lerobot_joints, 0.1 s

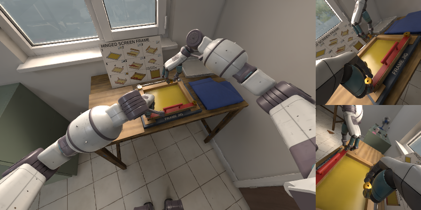R joints 79 41 -54 84 97 -81 -60, 742 -170 136, -1 0 -100, -7 100 0, 17, tips 22 38 153, 34 76 155, 9 74 155. L joints 56 31 -57 131 18 -94 54, 540 -10 94, 0 0 -100, -97 25 0, 17, tips 21 -38 153, 34 -73 155, 9 -76 154. Torso joints 486. Base. Head -8 54. Camera 185 -9 641, 59 -8 -80, -13 -99 0
{"right_j1.pos": 79.3, "right_j2.pos": 40.7, "right_j3.pos": -54.2, "right_j4.pos": 84.3, "right_j5.pos": 96.5, "right_j6.pos": -80.5, "right_j7.pos": -60.0, "right_grip.pos": 14, "right_thumb_x.pos": 21.8, "right_thumb_y.pos": 37.9, "right_thumb_z.pos": 152.9, "right_index_x.pos": 33.5, "right_index_y.pos": 76.4, "right_index_z.pos": 154.7, "right_middle_x.pos": 9.3, "right_middle_y.pos": 74.0, "right_middle_z.pos": 154.6, "left_j1.pos": 56.2, "left_j2.pos": 31.2, "left_j3.pos": -57.3, "left_j4.pos": 131.0, "left_j5.pos": 18.4, "left_j6.pos": -94.4, "left_j7.pos": 53.7, "left_grip.pos": 14, "left_thumb_x.pos": 21.2, "left_thumb_y.pos": -37.6, "left_thumb_z.pos": 152.8, "left_index_x.pos": 33.7, "left_index_y.pos": -73.0, "left_index_z.pos": 154.7, "left_middle_x.pos": 8.9, "left_middle_y.pos": -76.5, "left_middle_z.pos": 153.8, "t1.pos": 485.9, "forward.pos": 0.0, "left.pos": 0.0, "turn_left.pos": 0.0, "pan.pos": -7.7, "tilt.pos": 53.6}

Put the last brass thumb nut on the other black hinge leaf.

{"right_j1.pos": 81.2, "right_j2.pos": 39.5, "right_j3.pos": -53.9, "right_j4.pos": 75.8, "right_j5.pos": 97.1, "right_j6.pos": -83.0, "right_j7.pos": -66.6, "right_grip.pos": 2, "right_thumb_x.pos": 22.7, "right_thumb_y.pos": 51.6, "right_thumb_z.pos": 148.9, "right_index_x.pos": 32.2, "right_index_y.pos": 69.3, "right_index_z.pos": 152.6, "right_middle_x.pos": 8.9, "right_middle_y.pos": 67.0, "right_middle_z.pos": 151.6, "left_j1.pos": 56.0, "left_j2.pos": 31.3, "left_j3.pos": -57.3, "left_j4.pos": 130.9, "left_j5.pos": 18.5, "left_j6.pos": -94.2, "left_j7.pos": 53.7, "left_grip.pos": 2, "left_thumb_x.pos": 23.1, "left_thumb_y.pos": -51.6, "left_thumb_z.pos": 148.9, "left_index_x.pos": 32.0, "left_index_y.pos": -64.4, "left_index_z.pos": 151.9, "left_middle_x.pos": 8.8, "left_middle_y.pos": -70.8, "left_middle_z.pos": 151.7, "t1.pos": 486.4, "forward.pos": 0.0, "left.pos": -0.1, "turn_left.pos": 0.0, "pan.pos": -7.6, "tilt.pos": 53.6}
